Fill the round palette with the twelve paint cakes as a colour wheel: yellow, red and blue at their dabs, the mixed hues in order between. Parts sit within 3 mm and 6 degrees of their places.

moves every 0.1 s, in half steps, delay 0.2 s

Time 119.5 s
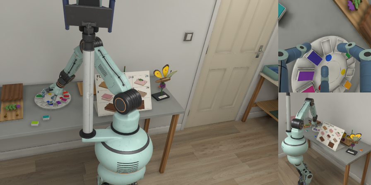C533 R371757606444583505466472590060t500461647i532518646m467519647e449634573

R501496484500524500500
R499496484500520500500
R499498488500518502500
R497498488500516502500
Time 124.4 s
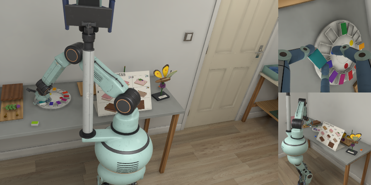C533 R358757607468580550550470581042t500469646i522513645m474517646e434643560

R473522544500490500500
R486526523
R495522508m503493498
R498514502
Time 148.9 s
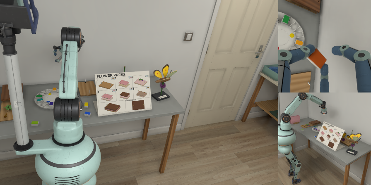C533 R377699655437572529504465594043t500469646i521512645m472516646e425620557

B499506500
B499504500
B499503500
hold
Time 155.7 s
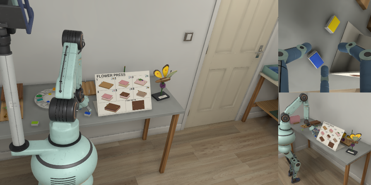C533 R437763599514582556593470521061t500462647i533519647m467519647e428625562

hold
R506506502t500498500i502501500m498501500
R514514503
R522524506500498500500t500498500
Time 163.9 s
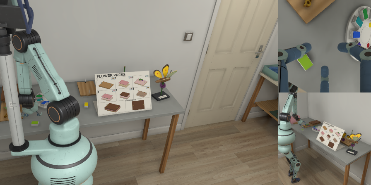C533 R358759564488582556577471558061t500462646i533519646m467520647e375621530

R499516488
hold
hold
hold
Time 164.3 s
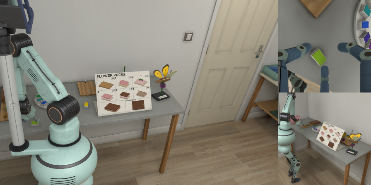C533 R358763559492582557580471553061t500462646i533519646m467520647e370625528

R506506504t500498500i502501500m498501500
R511514509
R519524515500498500500
R523528518
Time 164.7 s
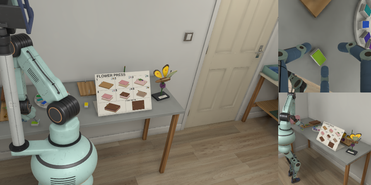C533 R359764560492582557580471553062t500461646i534519646m466520647e370625528

R515528511
R506522504
R500512500
hold
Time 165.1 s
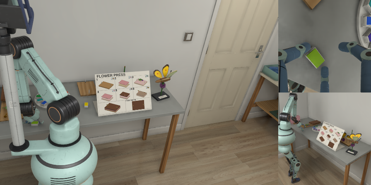C533 R362770563491582557579472554065t500460646i535520646m465521647e368631534

R500500500
hold
Rt500506500i495498500m505497500
Rt500501500i499500500m502499500
Rt500504499i494497499m506496499
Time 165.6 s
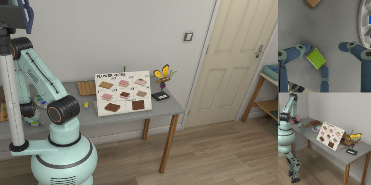C533 R362770563491582557580472554064t500460646i535520646m465520647e367632535

Rt500504500i496498500m504497500
hold
Rt500503501i497498501m503498501
Rt500504500i497498500m504498500
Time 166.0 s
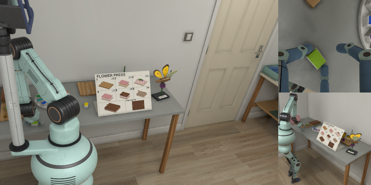C533 R362770563491582557580472554053t500466646i529517646m471517646e367632535

Rt500504500i497498500
Rt500503499i497498499m504498498
Rt500504499i496497499m506495498
hold
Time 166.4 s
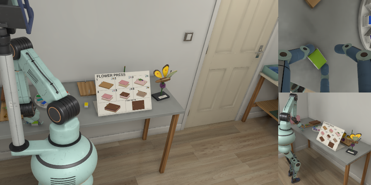C533 R362770563491582557580472554047t500469647i526515646m473517647e367632535

R500494500t500506499i496498499m506494499
R500486502
R497474512t500506498m505494498
R494464530500504500500
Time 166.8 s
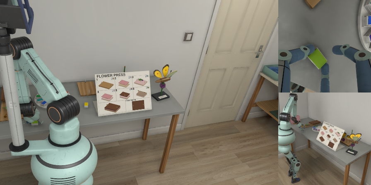C533 R362770563491582557579472554042t500469647i522513645m475516647e368632535

R489462563500512500500
R483466595500518500500
R479470617500522500500
R476476623500524500500
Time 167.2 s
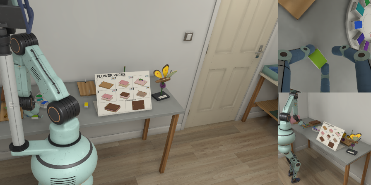C533 R361762573494582557582471549041t500469646i521512645m475516647e374625535

R476482629500524500500
R476486627500522500500m504493498
R474490626500522500500
R474494624502522500500
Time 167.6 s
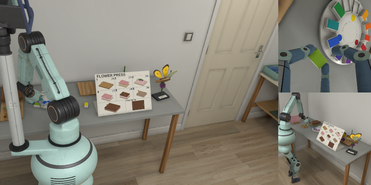C533 R356758600505582557590472534041t500469646i521512645m475516647e381626543

R476496627502524500500
R478500623500524498500
R479506611500520500500
R481514587502516500500
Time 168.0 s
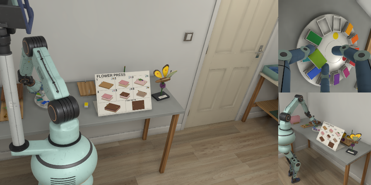C533 R351756628515582555594471517042t500469646i521512645m474516647e380635552

R489520559502510500500
R493526534502504500500
R497522514
R500514504
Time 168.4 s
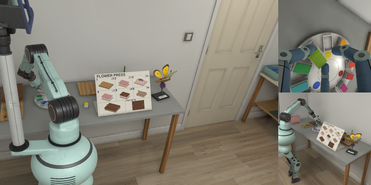C533 R348760645521582553596472507042t500469646i521512645m474516647e378652562

R500506500m504492498
hold
hold
hold
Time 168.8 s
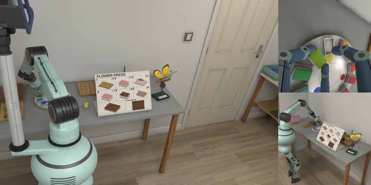C533 R348762646521582553596471507042t500469646i521512645m474516647e377654562

R502508502498500500500
R504516506496500502500
R504518504
R502516500
R500512500
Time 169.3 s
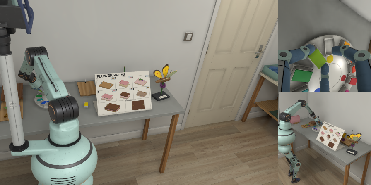C533 R348764646520583552596472507042t500469646i521512645m474516647e377655563

R500508502
R500504500
R498502496
R498502498
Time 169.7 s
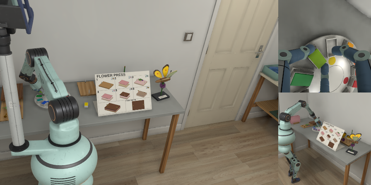C533 R348767647520583552596472507042t500469646i521512645m474516647e377657564

R500502500
hold
hold
Rt500504499m503495498
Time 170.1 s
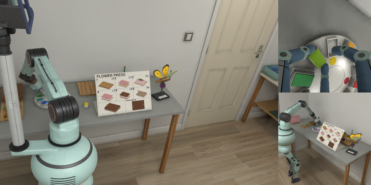C533 R348767646520583552596472508042t500469646i521512645m474516647e377657564

R500498500t500501500m501498500
R500496500t500499500i501501500m499500500
R500496500t500497500i503502500m497501500
R500494500t500495500i505503501m496502500
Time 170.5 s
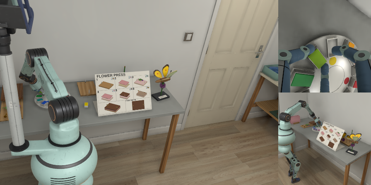C533 R348767646520583552596472507043t500468647i521512645m473516647e377657564

R502488500t500493500i509505501m494503500
R510472499500504500500t500496500i508505501
R524456496500510500500i507504501
R561456487502526500500m499500500
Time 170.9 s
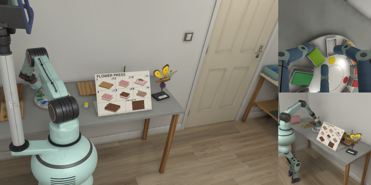C533 R348766646520583552596472508052t500463647i526515645m469518647e377656563

R596464481502544498500
R618476477502550496500
R628486476502548496500
R630494476500544498500
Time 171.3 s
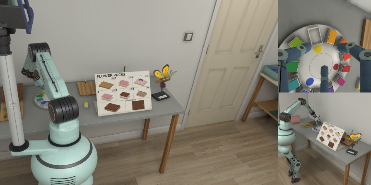C533 R364756643532582547595472485061t500461647i532519646m467519647e384645562

R630500474500542498500
R632504474500540496500
R632508474500538496500
R628512476500534498500
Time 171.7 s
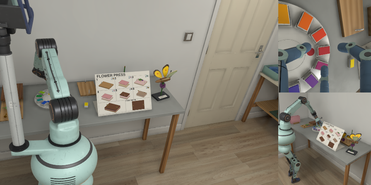C533 R389755638545581537586472458061t500461647i533519646m467519647e392640564

R628514476500532498500
R614518479500528496500
R598522481500522496500
R563522487500514498500
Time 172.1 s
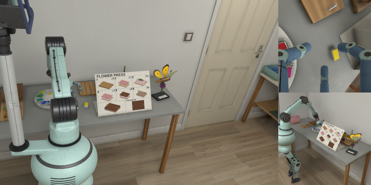C533 R418757632554581525572471438061t500461647i533519646m467519647e403638567

R537520493500508500500
R516514497
R506506498
hold
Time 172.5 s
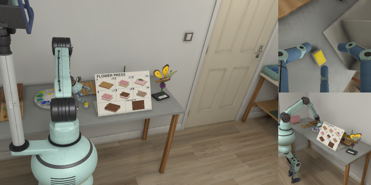C533 R433762629557580518564470429061t500461647i533519646m467519647e410640570

hold
R502506494t500497500i503502500m498502500
R507514488
R514524481t500498500i503501500
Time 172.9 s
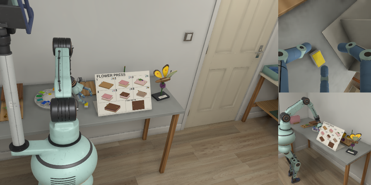C533 R434763629557580518564470429061t500461647i533519646m467519647e410640571

R518528479500498500500
R513528485
R504524494
R500514498
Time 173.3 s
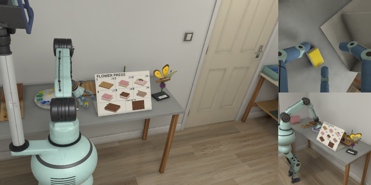C533 R437768625557580518564470430066t500459647i536520646m465521647e411642572

hold
hold
Rt500506500i495497500m506497500
Rt500512500i490494500m510494500
Rt500505500i496498500m504497499
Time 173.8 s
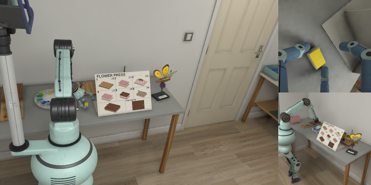C533 R437770624557580518564470430064t500460647i535520646m466520647e411643573

Rt500504499i494497499m506496498
Rt500505498i494497498m507495497
hold
Rm505496499
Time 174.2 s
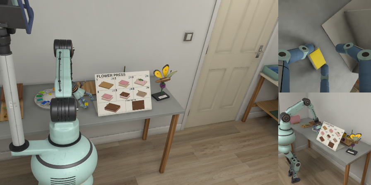C533 R437770624557580518564470430049t500467646i528516646m472516646e411643573

R500494502i498499500
R498486502m504495499
R486474505t500505499i499499500
R469464512500496500500
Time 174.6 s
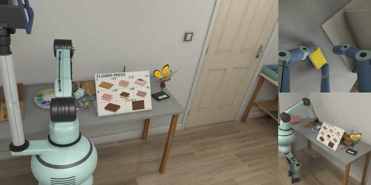C533 R437769625557580518564470430044t500468646i523513645m474517646e411643573

R436462525500488500500
R405464535500482498500
R384472541500480498500
R380478543500480500500
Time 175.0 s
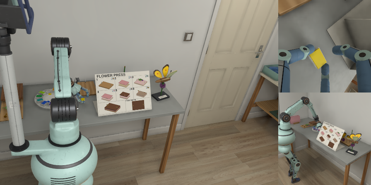C533 R427762629556580522568470434043t500469646i523513645m474517646e408639570

R380484545500480500500
R380488547500478500500m504493498
R378492547500478502500
R378492547500478502500
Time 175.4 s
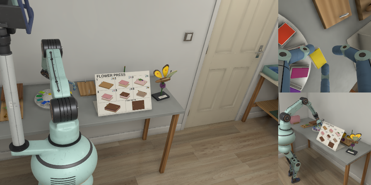C533 R398757640552579531578469446043t500469646i523513645m474517646e393645567

R378496547500478500500
R380502545502478500500
R393508540502480500500
R411512535502482500500
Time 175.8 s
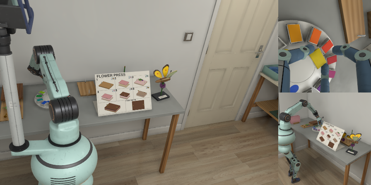C533 R371756650547580538586469460043t500468646i523513645m474516646e382657567

R438520525502488502500
R467524513502494502500
R487522507
R496516504
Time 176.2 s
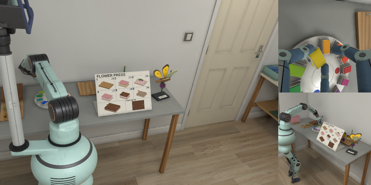C533 R357760655543579542589469467043t500468646i523513645m474516646e377668567

hold
hold
R502500500
hold
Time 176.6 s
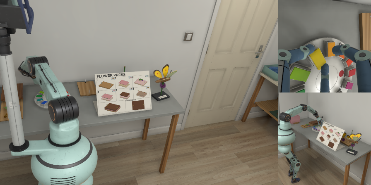C533 R356762656543579543589470467043t500468646i523513645m474516646e376672568

hold
hold
R502508500498496500500
R504514500496494500500
R502516500
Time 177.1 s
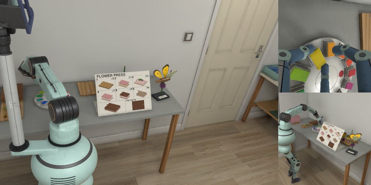C533 R356762656543579543590470467043t500468646i523513645m474516646e376672568

R500516500
R500512500
R502508502
R500506500
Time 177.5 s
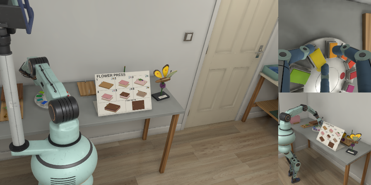C533 R356766656542580543590469470043t500468646i523513645m474516646e376673568

R498504498
hold
R500502500
hold
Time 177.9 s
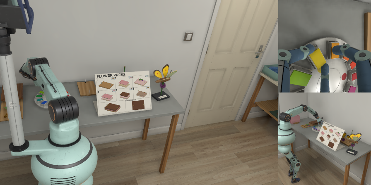C533 R356767656542580543590469470043t500468646i523513645m474516646e376674568

hold
hold
Rt500502499m502496499
R500498502t500499500m501500500
R500496502t500498500i502501500m498501500
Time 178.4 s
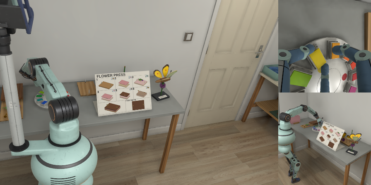C533 R356767656542580543590469470043t500468646i523513645m474516646e376674568

R500494500t500496500i504502500m496502500
R500492498t500494500i508505501m494503500
R500488500t500496500i508505501m495502500
R500470500i506504501
